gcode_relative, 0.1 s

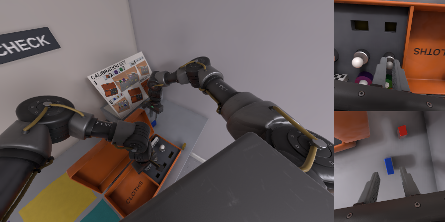R 594 -207 92, -8 19 -98, 92 40 0, 40. L 319 -39 84, 0 1 -100, -28 96 0, 12. Base. Head -30 48. Camera 119 -40 708, 58 -33 -74, -50 -87 0

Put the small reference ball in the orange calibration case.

T2 G91 G1 X0.1 Y-0.1 Z-2.1 A0.0 B0.0 C0.0 S0.0
